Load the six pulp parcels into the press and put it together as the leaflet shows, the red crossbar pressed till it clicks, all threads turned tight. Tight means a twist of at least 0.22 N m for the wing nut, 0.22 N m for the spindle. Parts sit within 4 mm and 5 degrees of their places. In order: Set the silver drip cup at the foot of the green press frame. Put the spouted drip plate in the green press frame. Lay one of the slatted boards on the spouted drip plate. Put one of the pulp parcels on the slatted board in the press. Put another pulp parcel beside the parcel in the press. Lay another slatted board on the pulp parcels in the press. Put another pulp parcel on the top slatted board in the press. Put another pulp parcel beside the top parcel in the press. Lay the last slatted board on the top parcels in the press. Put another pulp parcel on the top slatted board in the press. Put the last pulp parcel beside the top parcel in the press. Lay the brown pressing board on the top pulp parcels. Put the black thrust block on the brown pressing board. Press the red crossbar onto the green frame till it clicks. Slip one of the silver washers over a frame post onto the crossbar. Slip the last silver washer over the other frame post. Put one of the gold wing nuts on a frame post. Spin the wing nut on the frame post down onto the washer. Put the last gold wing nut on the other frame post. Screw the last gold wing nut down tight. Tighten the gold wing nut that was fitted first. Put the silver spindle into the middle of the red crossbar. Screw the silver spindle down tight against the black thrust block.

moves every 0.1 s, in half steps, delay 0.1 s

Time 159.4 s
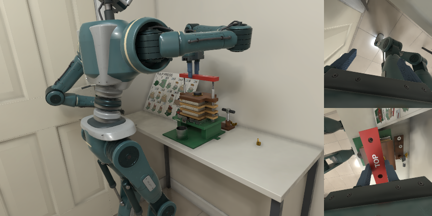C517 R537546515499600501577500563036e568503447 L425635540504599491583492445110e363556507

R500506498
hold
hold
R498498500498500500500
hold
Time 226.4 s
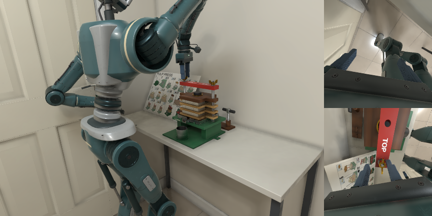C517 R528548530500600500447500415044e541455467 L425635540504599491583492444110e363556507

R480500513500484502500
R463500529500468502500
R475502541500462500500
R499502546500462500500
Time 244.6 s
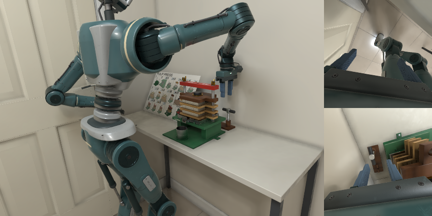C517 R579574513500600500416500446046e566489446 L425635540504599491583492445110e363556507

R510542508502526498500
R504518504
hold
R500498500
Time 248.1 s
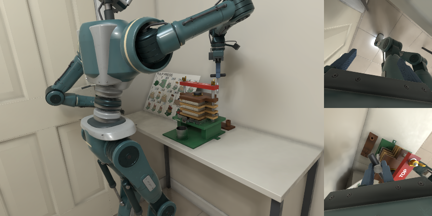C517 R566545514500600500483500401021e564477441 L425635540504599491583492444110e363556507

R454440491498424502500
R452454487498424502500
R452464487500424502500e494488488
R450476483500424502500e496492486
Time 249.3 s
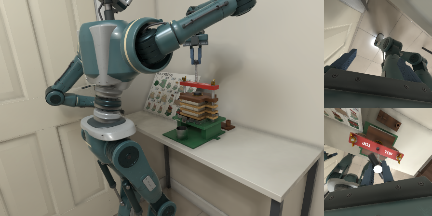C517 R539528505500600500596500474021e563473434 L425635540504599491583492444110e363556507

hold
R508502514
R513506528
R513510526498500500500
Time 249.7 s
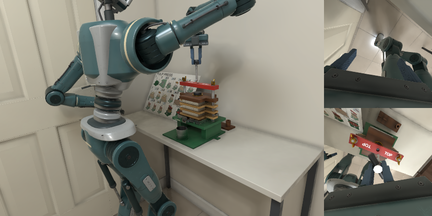C517 R540529508500600500597500474021e563473437 L425635540504599491583492445110e363557507

R508514516
R504514504
R500512500
R500512500
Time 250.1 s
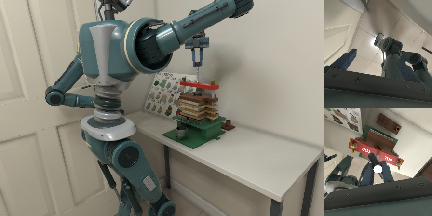C517 R541531510500600499597500474021e563474439 L425635540504599491583492444110e363557507

R500512500
hold
hold
hold
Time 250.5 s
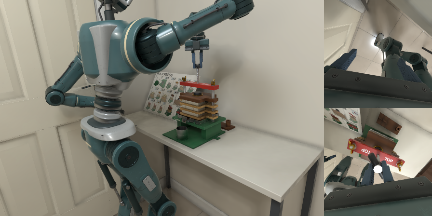C517 R541533510500600499597500474021e563475439 L425635540504599491583492445110e363557507

R500514500
R500528500
R500528500
R500518500500506500500
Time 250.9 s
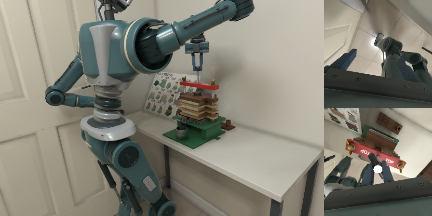C517 R542538510500600499597500474021e564477439 L425635540504599491583492445110e363557507

R500508498500530500500
R500502502502558498500
R500502502500584498500e494482500
R502502502500598498500
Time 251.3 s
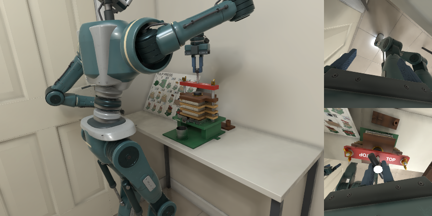C517 R541539509499600499579500439021e563476439 L425635540504599491583492445110e363556507

R502502502500604498500
R502502502500606496500e490478502
R502500502500604496500
R502500502500606496500
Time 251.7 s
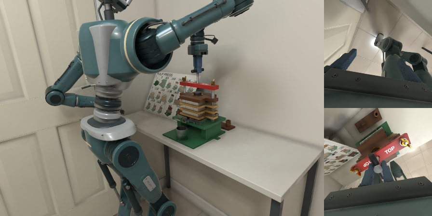C517 R541539509499600500524500403021e562473439 L425635540504599491583492444110e363556507

R502500502498606496500
R502500502498602498500e486472506
R502500502498592498500
R502500502498576498539
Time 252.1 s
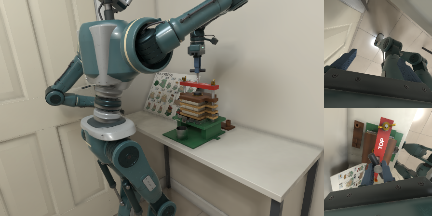C517 R541539510498600500444499417021e560467439 L425635540504599491583492445110e363556507

R502500502498544498500
R500500500498516498500
hold
hold
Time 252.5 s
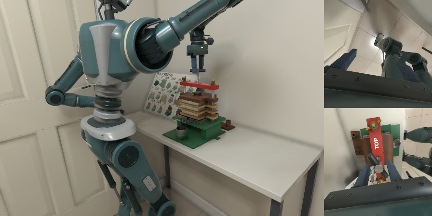C517 R541539510499600500429500430048e559466439 L425635540504599490583492445110e363556507

hold
R502500502
R510498510
R515498518
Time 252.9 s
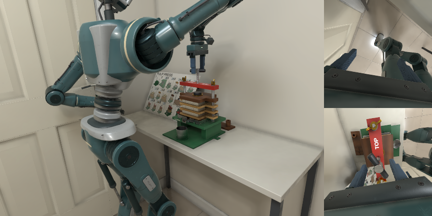C517 R542539510499600500429499430060e559466439 L425635540504599491583492445110e363556507

R512498514500500498500
hold
R502500500
hold
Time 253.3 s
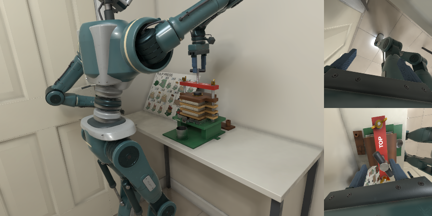C517 R544539512500600500429500429060e559466441 L425635540504599491583492445110e363556507

hold
hold
R477500521500484500500
R463500543500468500500
R480502557500462500500
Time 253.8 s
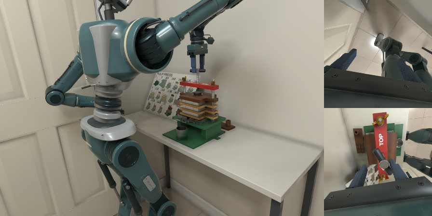C517 R541539515500600500435500424060e558466443 L425635540504599491583492444110e363556507

R510502558500462502500
R535502537500460502500
R548502511502462500500
R550502485502462500500
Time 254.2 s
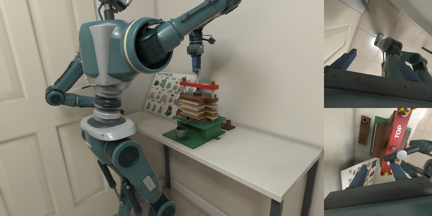C517 R544539525499600499460499408060e558470453 L425635540504599490583492445110e363556507

R541502471500462500500
R515502454500460500500
R488502444500460500500
R459500451500462500500
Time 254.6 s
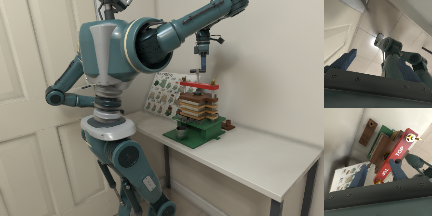C517 R550539518500600500487500401060e561473446 L425635540504599490583492445110e363556507

R439500470500462500500
R428502490498462500500e492486514
R426502506498462500500
R441500530500462500500
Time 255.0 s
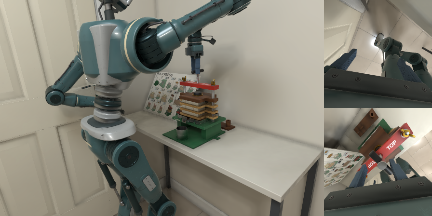C517 R537540512500600500516500401060e561471442 L425635540504599491583492444110e363556507

R463500549500462502500
R494502554500462502500
R523502545500462500500
R541502527500462500500
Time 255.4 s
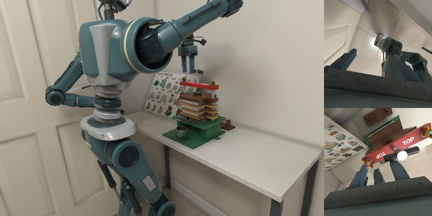C517 R532540521500600500544500410060e559472452 L425635540504599491583492444110e363556507

R550502511500462500500
R546502483500460502500
R537502455500460500500
R512502438500462500500
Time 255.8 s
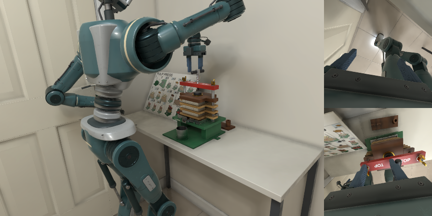C517 R541540521500600500568500427060e561476452 L425635540504599490583492445110e363556507

R482500433500462500500
R462500437500460500500
R450500447500460500500e501496470
R439500474498462502500e496490502
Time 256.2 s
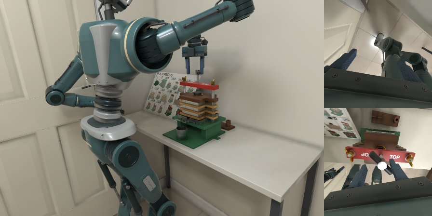C517 R537540508500600501586500449060e564477440 L425635540504599490583492445110e363556507

R438502504498462502500
R455502531500462500500
R481502545500462500500
R505502550500462502500
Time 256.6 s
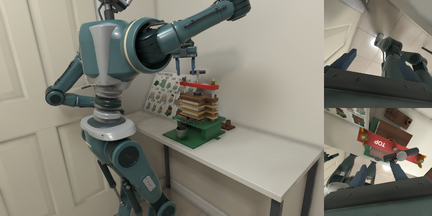C517 R526541510501600500597499476061e563476444 L425635540504599491583492445110e363556507

R521502545500462502500
R543502523500462500500
R558502498500462500500
R555502470502462500500
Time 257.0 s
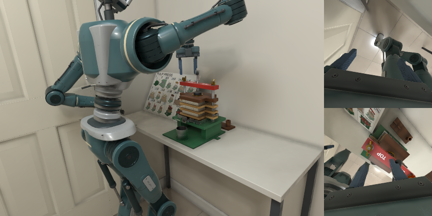C517 R532541517500600499600500504060e563479450 L425635540504599490583492445110e363556507

R542502445500460500500
R524500431500460500500
R506500426500462500500
R480500437500462500500e501500448
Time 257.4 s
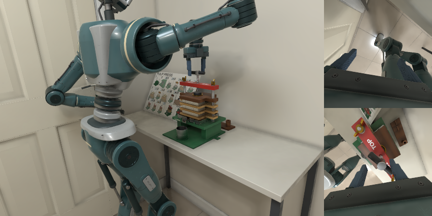C517 R540541503500600501593500537060e566483433 L425635540504599490583492445110e363556507

R457500455498462500500e499494476
R448500487498462500500e498494512
R454502515498462500500e499494538
R463502535500460502500
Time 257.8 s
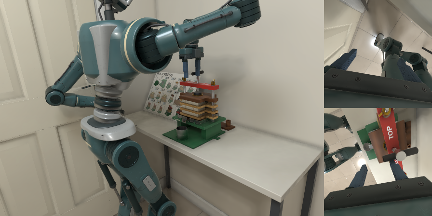C517 R532542498501600500581499559061e566482431 L425635540504599491583492444110e363556507

R479502545500462502500
R509502550500462500500
R537502543500462500500
R556502516500460500500
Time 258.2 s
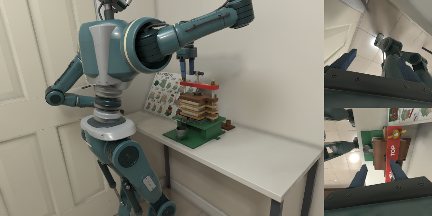C517 R530542507500600500561500579060e566483441 L425635540504599491583492444110e363556507

R560502488500464500500
R540502483500478500500
R516500488
hold
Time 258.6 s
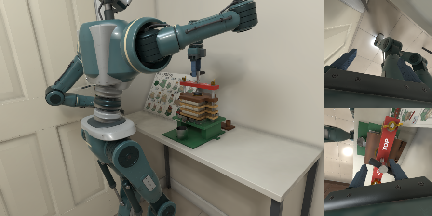C517 R540542507500600500543500591060e567486437 L425635540504599491583492445110e363556507

hold
hold
R500500498500500500500
R502500500500490500500
R502500502500470500500
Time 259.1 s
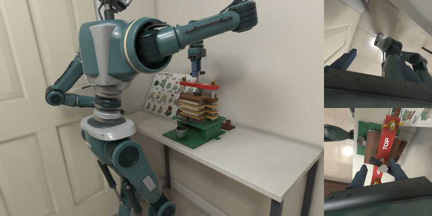C517 R540542507500600500542500591060e567486437 L425635540504599490583492445110e363556507

R504500506500448500500
R504500508500432502500e500502506
R504500508500424502500
R504500508500424500500
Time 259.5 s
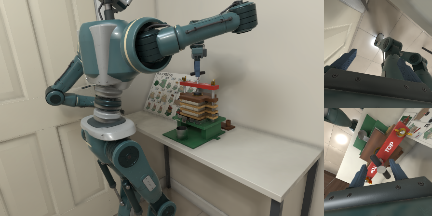C517 R541542508500600500502500600060e567487438 L425635540504599490583492445110e363556507

R504500508500432500500
R504500506500446500500
R502500504500464500460
R500500502500484500460
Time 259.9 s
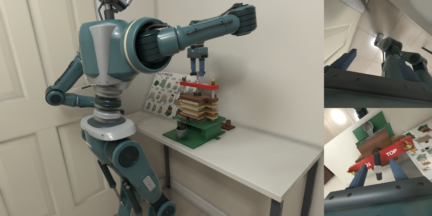C517 R541542509500600500457500590060e567489439 L425635540504599491583492445110e363556507

R500500500500496500460
R500500500500500500460
R500500500500502500462
hold
